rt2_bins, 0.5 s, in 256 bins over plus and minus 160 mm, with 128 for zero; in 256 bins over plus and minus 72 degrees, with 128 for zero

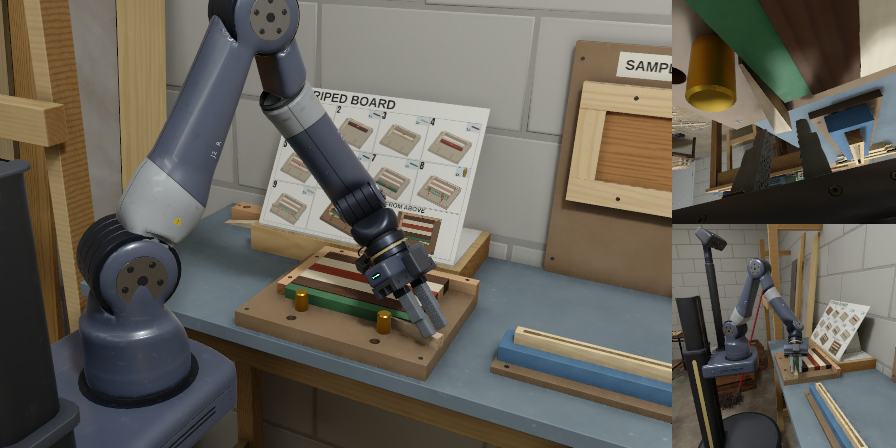R 341 -334 61, -15 -66 -74, 98 -20 -3, 26. Base. Camera -556 -619 601, 83 42 -38, 46 -89 2

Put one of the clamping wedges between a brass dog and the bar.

0 127 112 130 174 120 135 255 128 128 128
